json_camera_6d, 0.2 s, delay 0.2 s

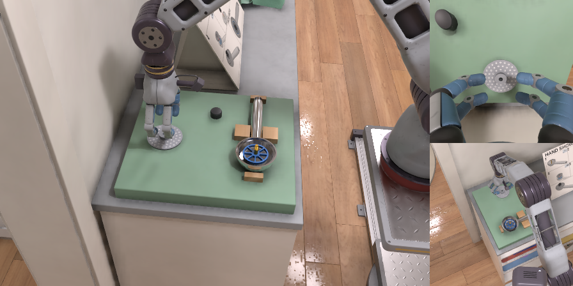R -112 -41 1031, 0 70 71, -9 71 -70, 47, tips 18 -31 131, 18 31 131, -18 31 131, -18 -31 131. Camera 785, 2 -70 -71
{"arm": {"position": [-0.112, -0.041, 1.031], "rotation": [0.995, 0.070, -0.064, -0.095, 0.709, -0.699], "gripper": 0.047, "thumb": [0.018, -0.031, 0.131], "index": [0.018, 0.031, 0.131], "middle": [-0.018, 0.031, 0.131], "ring": [-0.018, -0.031, 0.131]}}

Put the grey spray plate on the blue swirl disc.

{"arm": {"position": [-0.116, -0.039, 1.036], "rotation": [0.995, 0.074, -0.060, -0.095, 0.709, -0.698], "gripper": 0.047, "thumb": [0.018, -0.031, 0.131], "index": [0.018, 0.031, 0.131], "middle": [-0.018, 0.031, 0.131], "ring": [-0.018, -0.031, 0.131]}}
